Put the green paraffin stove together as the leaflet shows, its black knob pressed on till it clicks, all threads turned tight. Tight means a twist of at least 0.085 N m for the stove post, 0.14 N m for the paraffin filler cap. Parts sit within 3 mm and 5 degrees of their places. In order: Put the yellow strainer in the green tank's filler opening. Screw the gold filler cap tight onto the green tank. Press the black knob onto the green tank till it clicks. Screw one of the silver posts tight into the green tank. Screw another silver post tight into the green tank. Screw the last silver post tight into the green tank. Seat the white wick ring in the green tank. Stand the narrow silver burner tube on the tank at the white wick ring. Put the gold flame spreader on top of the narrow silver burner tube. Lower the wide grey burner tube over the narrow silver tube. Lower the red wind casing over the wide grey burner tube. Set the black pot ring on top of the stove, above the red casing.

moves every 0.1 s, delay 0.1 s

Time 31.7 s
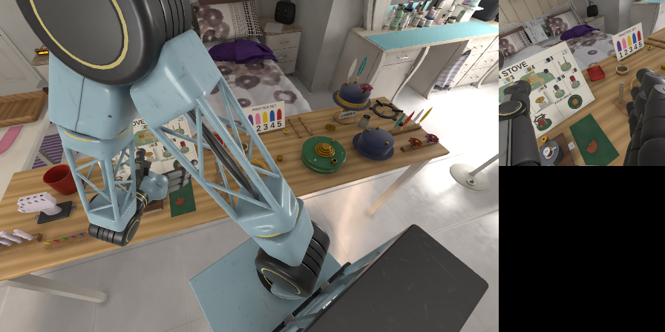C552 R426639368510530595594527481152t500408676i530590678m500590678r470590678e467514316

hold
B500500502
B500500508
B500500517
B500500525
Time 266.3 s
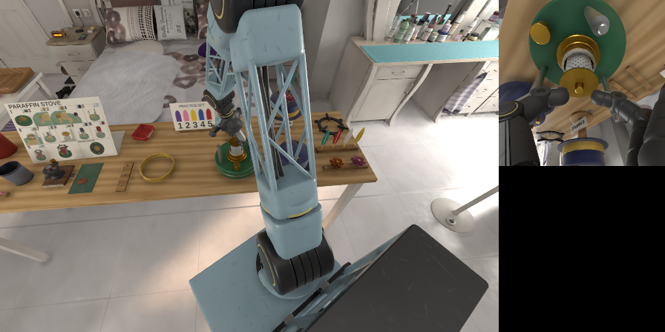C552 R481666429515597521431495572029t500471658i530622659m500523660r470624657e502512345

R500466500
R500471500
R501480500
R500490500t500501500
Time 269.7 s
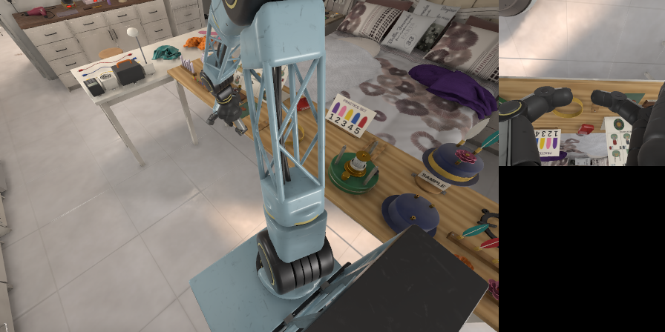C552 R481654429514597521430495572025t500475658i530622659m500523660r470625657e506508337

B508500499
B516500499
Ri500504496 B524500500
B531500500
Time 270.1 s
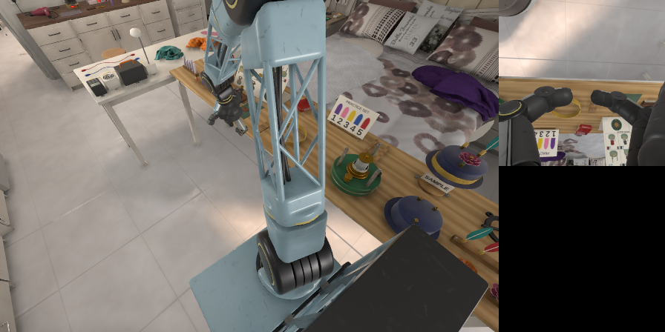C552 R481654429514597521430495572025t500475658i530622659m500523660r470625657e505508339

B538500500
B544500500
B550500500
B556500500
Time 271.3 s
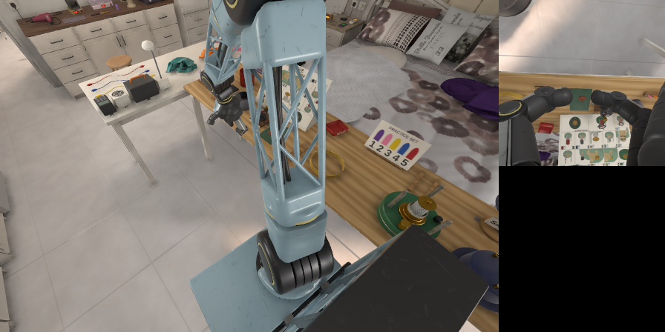C552 R481654429514597521430495572025t500475658i530622659m500523660r470625657e504508341

B574500501
B572500500
B569500500
B566500500
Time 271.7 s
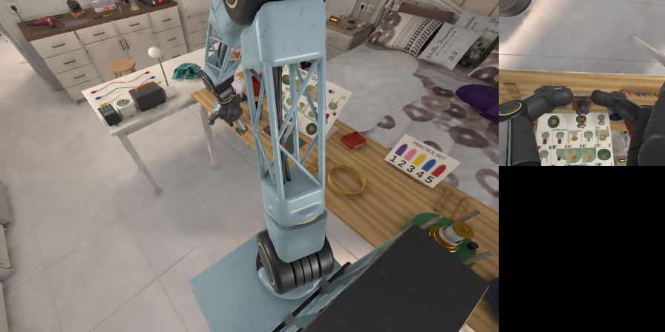C552 R481654429514597521430495572025t500475658i530622659m500523660r470625657e504508340

R500499499500501500500 B562500500
B557500500
R500500500 B551500500
B545500500
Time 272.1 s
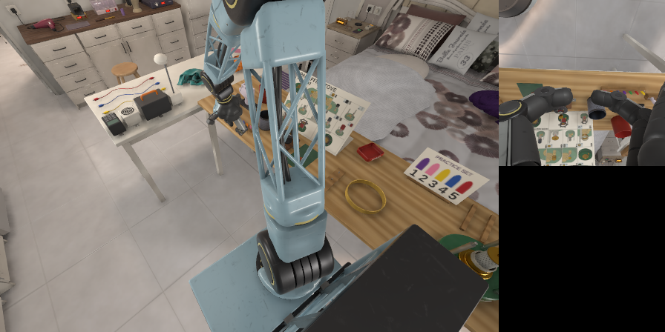C552 R481654429515597520431495572025t500475658i530622659m500523660r470625657e504508339

B538500500
B531500500
B524500500
B517500500
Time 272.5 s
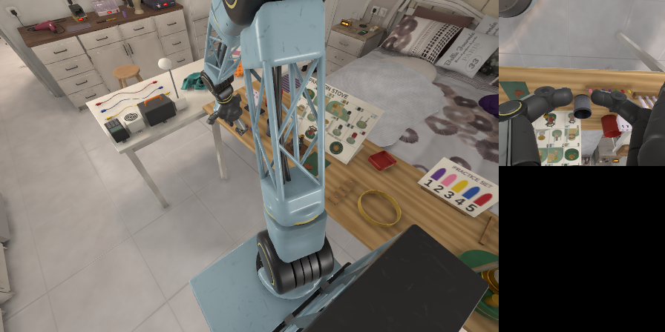C552 R481654429515597520431495572025t500475658i530622659m500523660r470625657e505508338

B510500500
B503500498
B500500492
B499500483
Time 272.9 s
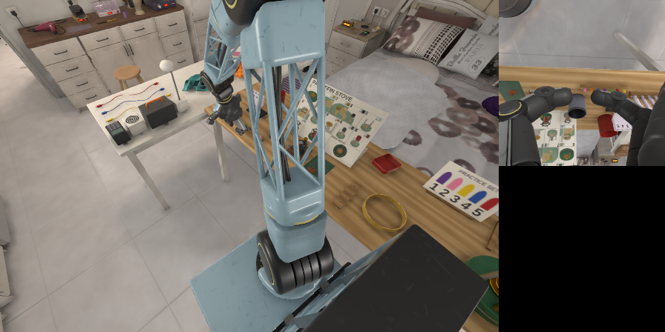C552 R481654429515597521431495572025t500475658i530622659m500523660r470625657e506508338

B500500473
R501500501 B500500463
R502500500 B500500455
B500500447
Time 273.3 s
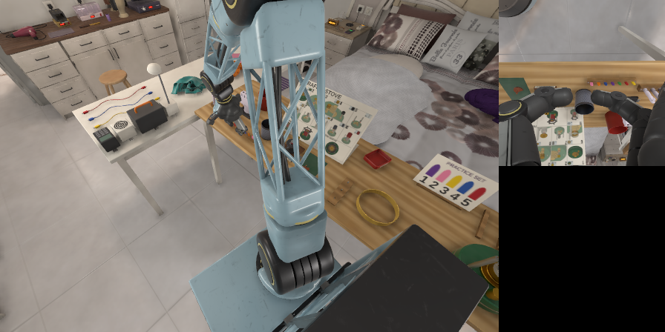C552 R482654429515597521431495572025t500475658i530622659m500523660r470625657e507508338

R501500500 B500500441
B500500434
B500500429
R501500500 B500500425
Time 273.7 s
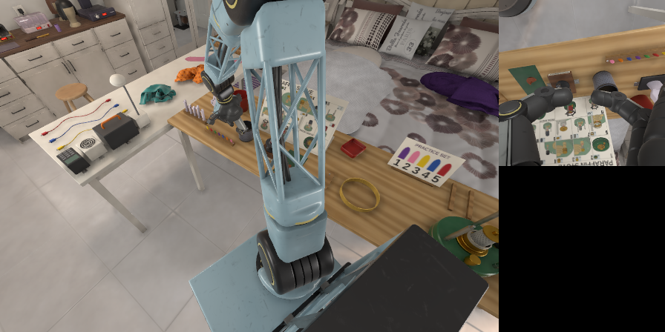C552 R482654429515597521431495572025t500475658i530622659m500523660r470625657e508508338

B500500423
B500500421
B500500419
B500500420
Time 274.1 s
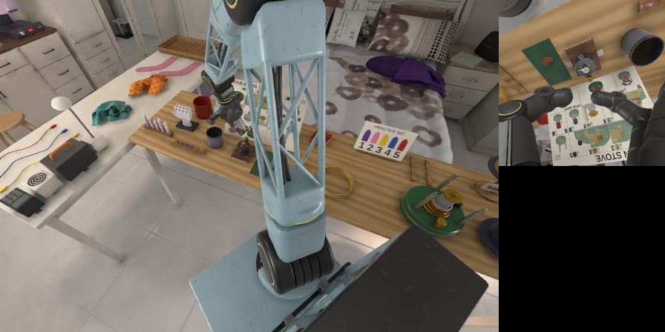C552 R482654429515597521431495572025t500475658i530622659m500523660r470625657e508508338

B500500422
B500500425
B500500428
B500500433
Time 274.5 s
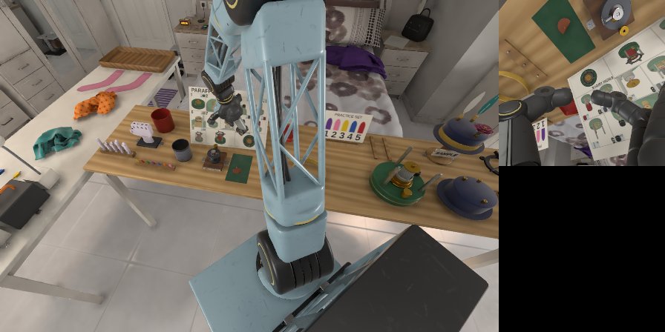C552 R482654429514597521431495572025t500475658i530622659m500523660r470625657e508508338

B500500439
B500500446
B500500454
B500500462
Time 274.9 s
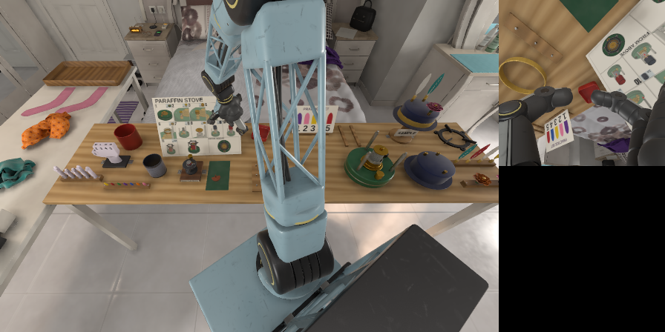C552 R482654429514597521431495572025t500475658i530622659m500523660r470625657e507508338

R499500499 B500500471
B500500480
B500500490
R498499500
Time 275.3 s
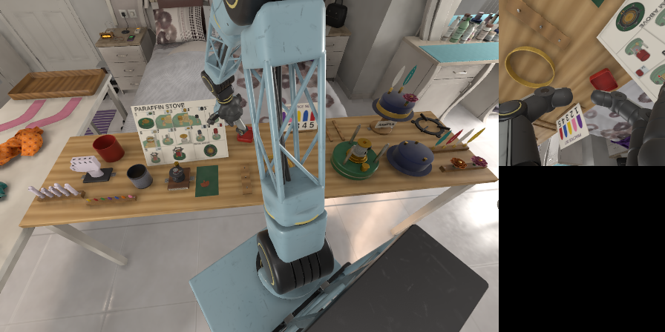C552 R482654429514597521431495572025t500475658i530622659m500523660r470625657e506508338

hold
hold
hold
Rt500500501m500500501
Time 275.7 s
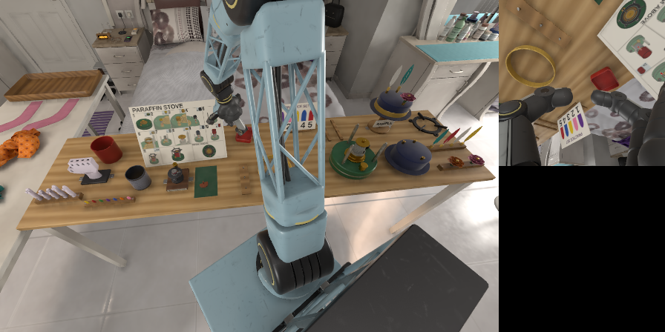C552 R481654429514597521431495572025t500475658i530622659m500523660r470625657e506508337

Rt500491509i500498501m500509508r500495504
Rt500471520i500488509m500531519r500483513
Rt500446519i500477515m500550519r500473518
Rt500444510i500480512m500556509r500471517
Rt500458500
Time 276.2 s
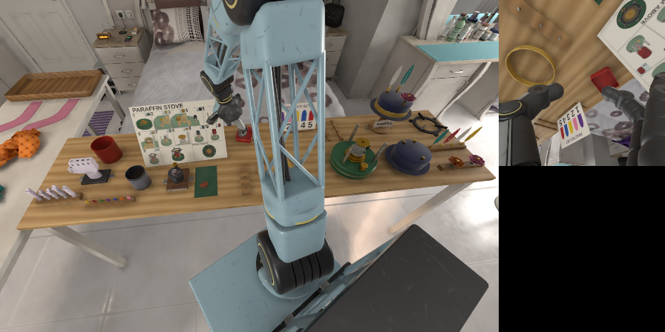C552 R481654429515597521431495572097t500441679i530602674m500561681r470606671e506508338

Rt500476496m500521497
hold
hold
R495500498502502502500t500501500i500498498m500498500r500497501
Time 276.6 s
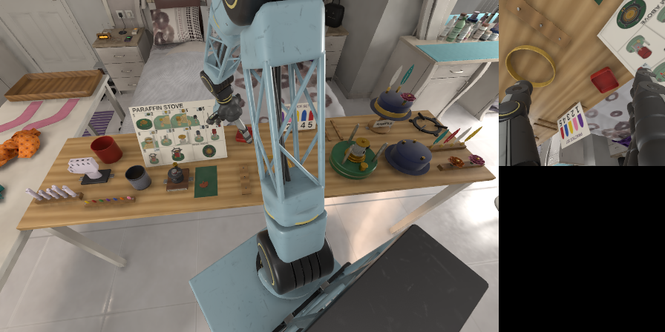C552 R481654429515597521431495572152t500408676i530590680m500591678r470591678e506508337

R489500496504504505500t500506500i500495498m500494500r500494500
R479499493506508510500t500509500i500491498m500491500r500491500
R471499490508512515500t500511500i500492498m500490500r500490500
R461500487510515520500t500510500i500492499m500489500r500490500
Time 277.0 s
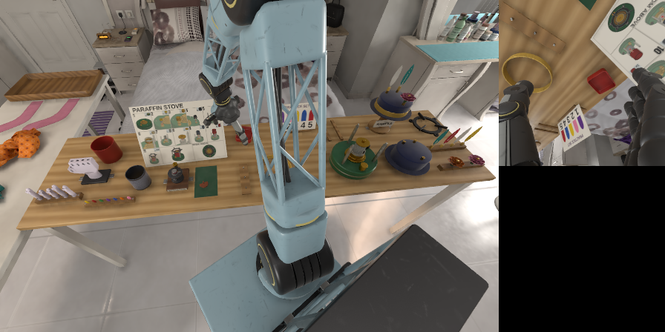C552 R475654427507596526439484577145t500415676i530582679m500583679r470583678e506506333

R454500485510517524500t500508499i500491499m500489499r500489499
R450500484507519525500t500507499i500490499m500490499r500489499
R449500485504520524500t500506500i500491500m500497500r500496500
R448501485499520521500t500506500i500496500m500496500r500497500
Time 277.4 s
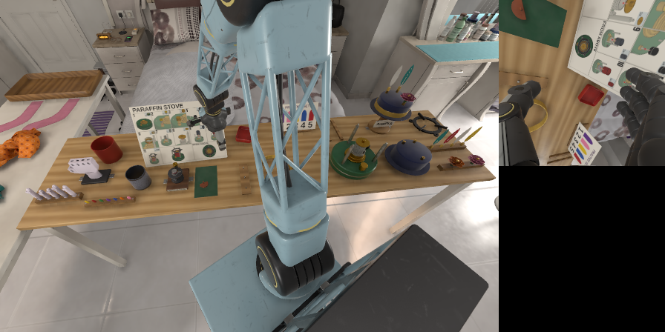C552 R455654421484591538470459586122t500425676i530571678m500569678r470570678e503504327

R447501484496519518500t500498500r500497500
R448500485493519516500t500502501i500496500m500493500r500493500
R447500485492519514500t500499499i500498500m500499500r500498500
R448500485491519513500t500504499i500499500
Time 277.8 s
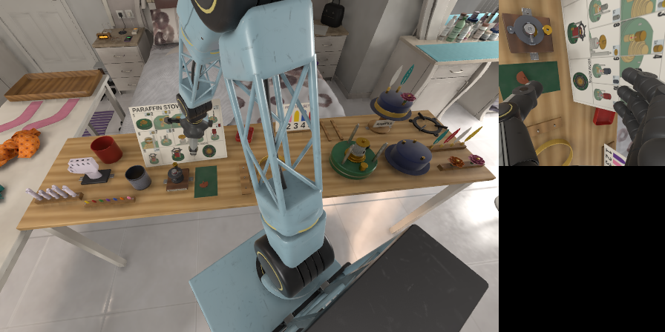C552 R434654415473588538506462592116t500426677i530567678m500565678r470565678e496506326

R447500485491519513500t500504500i500498500m500499500r500499500
R448500485490519512500t500511501i500495501m500495501r500495501
R448501486490519512500t500502500i500501500m500501500r500501500
R448506486490520511500i500502500m500502500
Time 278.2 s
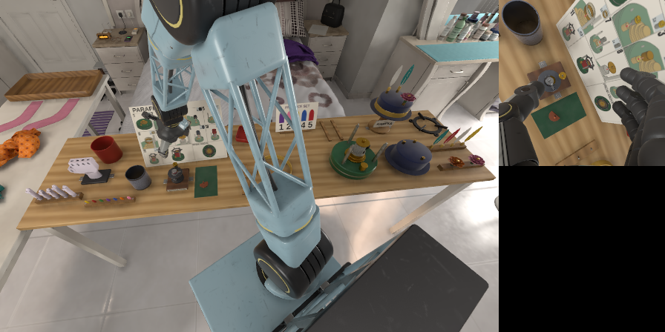C552 R411654408468589534538479590108t500433677i530564678m500564678r470563678e485509325

R451510486490520510500
R453516486491519509500e466514500
R456520488493519508500e463517498
R462520490496517505500e460518490
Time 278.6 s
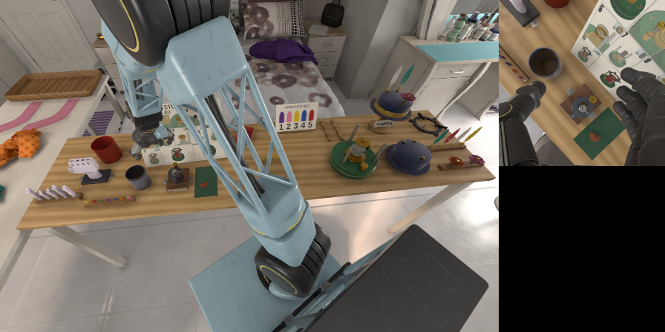C552 R391659402466589531564498577112t500431676i530566678m500566678r470566678e470515324

R468518490498515503500e459517482
R473516491499514502500e460518478
R476517493501513501500e460520474
R477517493502512499500e459522470
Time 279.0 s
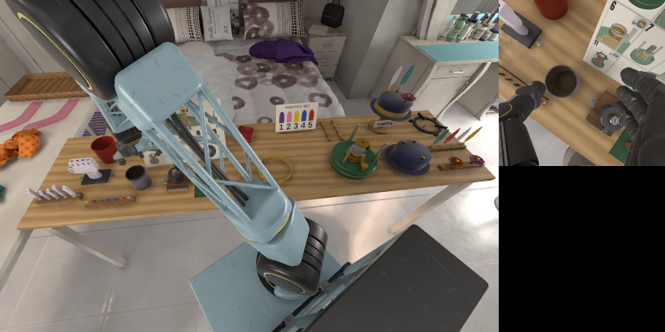C552 R378667398469589535579504561112t500431676i530566678m500566678r470566678e453522315

R478516492503511499500e459524467
R480516493504511499500e461526466
R483518495504510499500e463528467
R485516496503508499500
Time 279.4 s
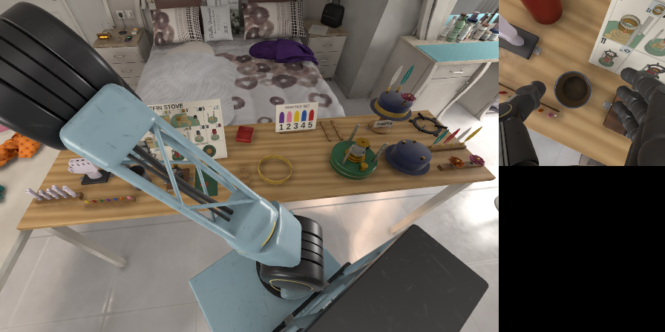C552 R370674395477588543588500547112t500431676i530566678m500566678r470566678e437533303

R491512497502505499500
R497506499
hold
R501501501
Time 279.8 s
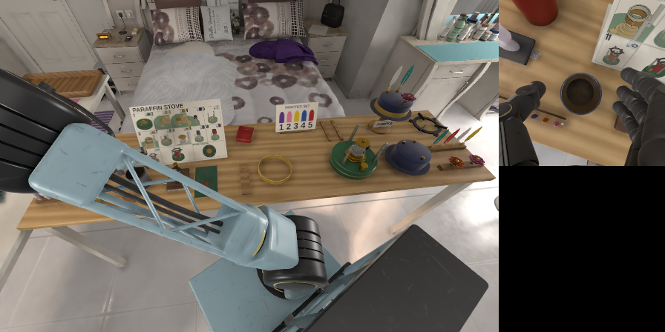C552 R367678394481587546591498542112t500431676i530566678m500566678r470566678e432538298

hold
hold
hold
hold
R502499501
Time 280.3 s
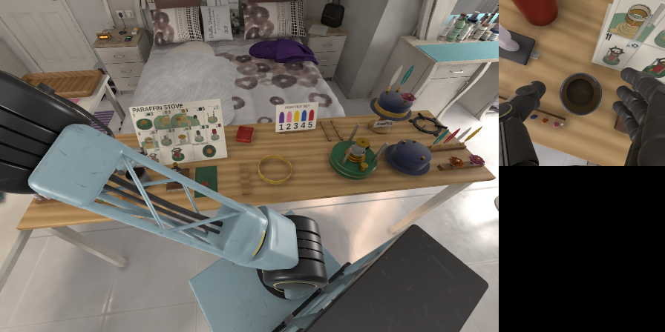C552 R367678394481587546591498542112t500431676i530566678m500566678r470566678e432538298

hold
hold
hold
R500506499
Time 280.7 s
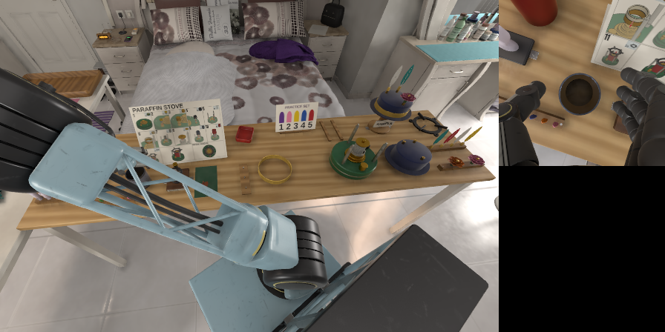C552 R367678394481587546591498542112t500431676i530566678m500566678r470566678e432538298

R501513497
R501524495
R501531495
R501531497
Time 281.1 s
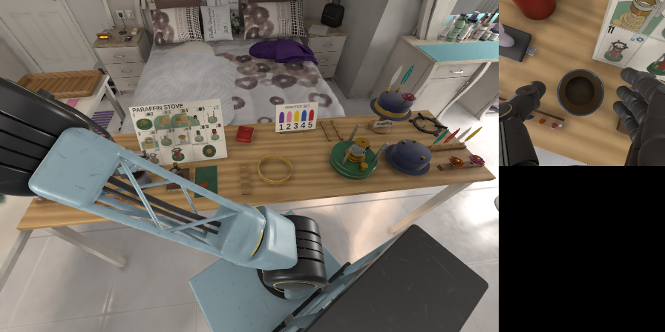C552 R367687393481587546591498542112t500431676i530566678m500566678r470566678e428542299

R501526499
R500517500
R500509500
R500503500
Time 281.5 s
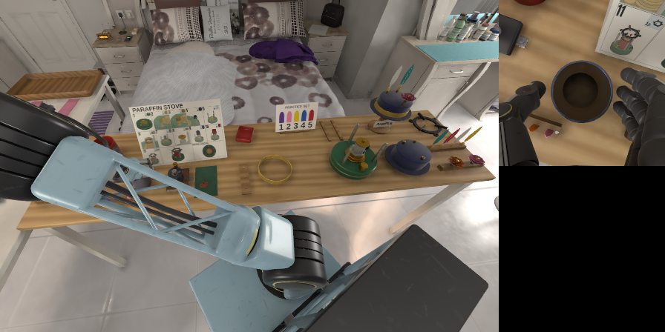C552 R367695393481587546591498542112t500431676i530566678m500566678r470566678e425547300

hold
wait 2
Rt500505500i500497500m500497500r500496500
Rt500508500i500493500m500493500r500493500
Rt500511500i500490500m500490500r500490500
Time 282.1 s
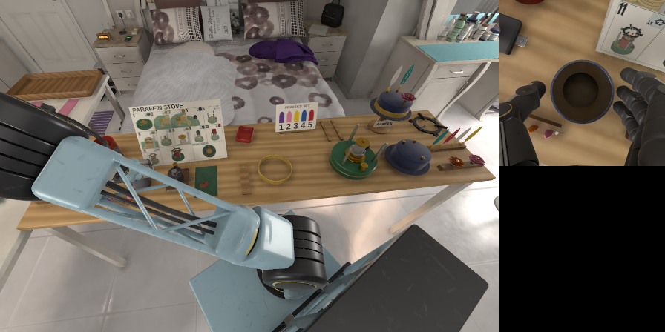C552 R367695392481587546591498542109t500433676i530565678m500565678r470565678e425547300

Rt500510500i500489500m500489500r500489500
Ri500489500m500489500r500488500
Rt500505500i500488500m500488500r500488500
Rt500505500i500488500m500488500r500489500
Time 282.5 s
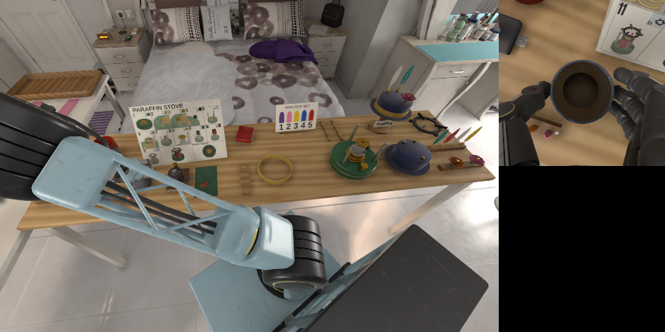C552 R367695392481587546591498542087t500443676i530552678m500553678r470552678e425547300

Rt500507500i500495500m500502500r500495500
Rt500495500i500496500r500496500
Rt500503500i500499500m500497500r500499500
Rt500507499i500496499m500491499r500496499
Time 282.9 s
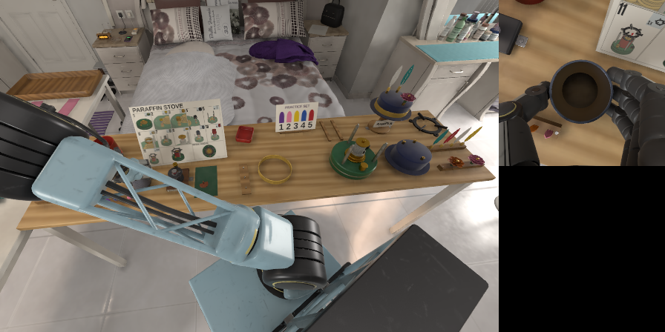C552 R367695392481587546591498542086t500443676i530544678m500552678r470544678e425547300

Rt500516499i500493499m500487499r500493499
hold
Rt500516499i500493500m500487499r500492500
R501498500
R501495500i500493499
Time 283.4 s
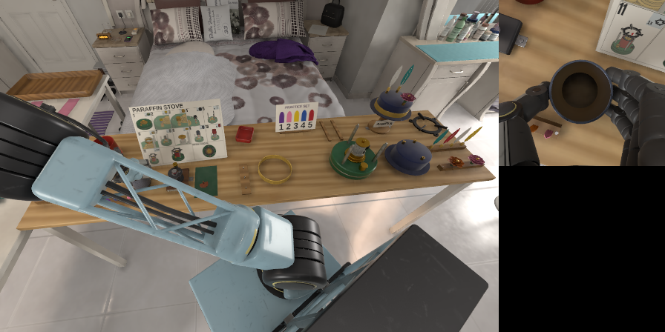C552 R367695392481587546591498542081t500446676i530542678m500549678r470542678e425547300

R500488500
R500479500
R500474500
R500477500
